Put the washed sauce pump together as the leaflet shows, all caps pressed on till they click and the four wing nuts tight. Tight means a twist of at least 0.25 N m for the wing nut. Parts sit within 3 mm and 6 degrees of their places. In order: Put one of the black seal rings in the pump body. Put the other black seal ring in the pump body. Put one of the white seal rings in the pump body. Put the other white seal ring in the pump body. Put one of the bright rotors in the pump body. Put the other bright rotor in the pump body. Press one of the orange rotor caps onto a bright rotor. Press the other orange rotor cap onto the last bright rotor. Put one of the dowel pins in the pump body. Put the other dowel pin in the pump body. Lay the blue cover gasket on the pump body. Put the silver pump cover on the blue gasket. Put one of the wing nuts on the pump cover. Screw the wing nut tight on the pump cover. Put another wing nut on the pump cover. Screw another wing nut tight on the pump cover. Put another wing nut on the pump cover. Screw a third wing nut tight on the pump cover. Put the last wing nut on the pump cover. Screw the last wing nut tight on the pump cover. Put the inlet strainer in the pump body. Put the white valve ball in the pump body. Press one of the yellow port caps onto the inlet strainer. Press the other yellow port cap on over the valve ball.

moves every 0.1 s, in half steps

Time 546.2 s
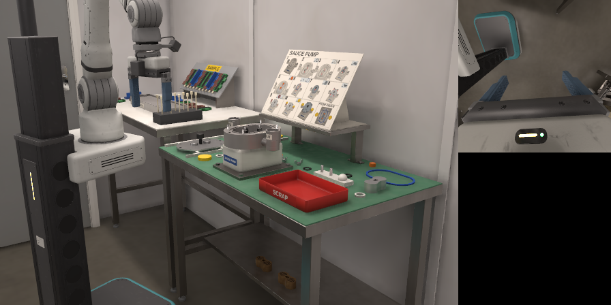C516 R449551544500600501577501436110e402454615

hold
B500500496
B500500487
B500500472
B500500454
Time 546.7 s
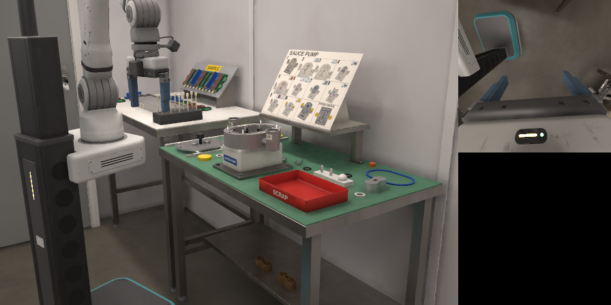C516 R447551542500600501576501435110e402454614

R497500499 B500501438
B500501424
B500502412
R500500500 B500502401
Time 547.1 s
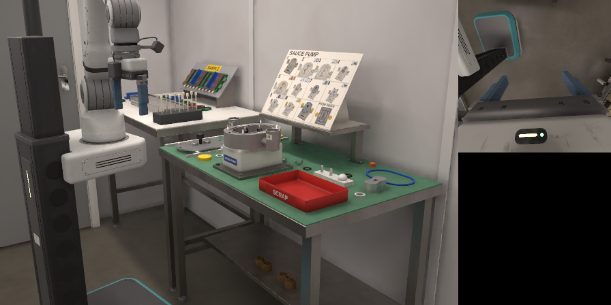C516 R436551533500600501566501425110e401454610

B500503392
B500504388
R500500500500502500500 B500506388
B500507392
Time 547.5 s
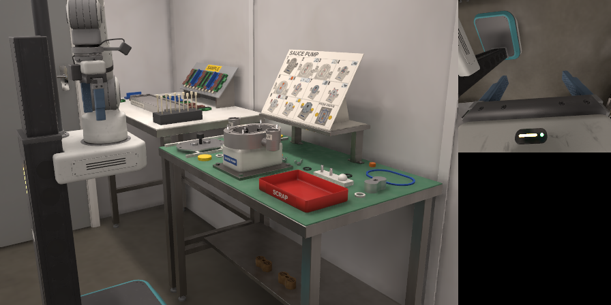C516 R415551522500600501548501412110e398454605

B501508399
B502509407
B501511422
B499514440
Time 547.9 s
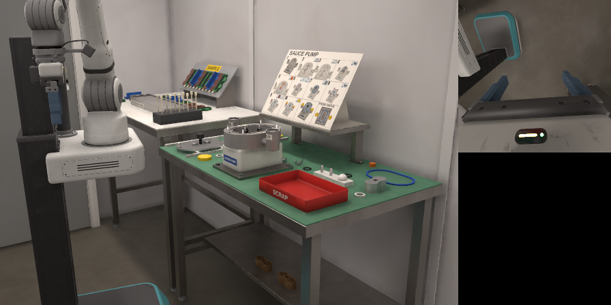C516 R397551516500600501530501405110e395454600

B499514456
R504500499500498500500 B502514469
B510515472
B522514459
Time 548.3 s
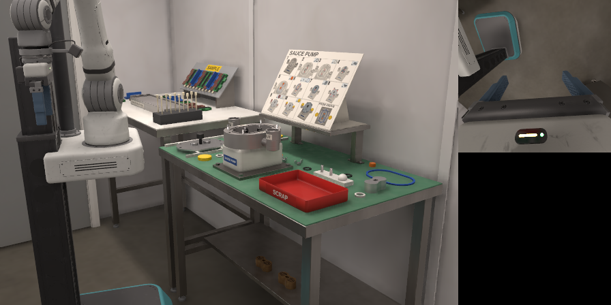C516 R393551515501600501526501403110e396454600

B532513442
B536512429
B533512425
R496500501 B523511428
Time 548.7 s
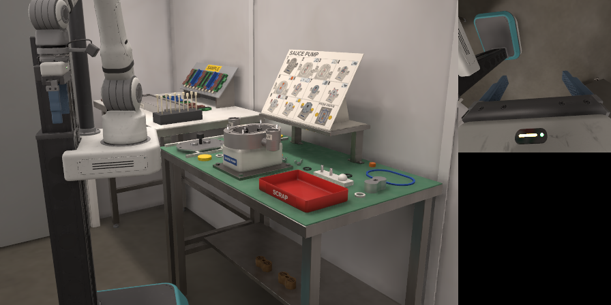C516 R401551518500600501519501402110e409454602

B511511442
B505510464
R499500498 B507509493
B514509520
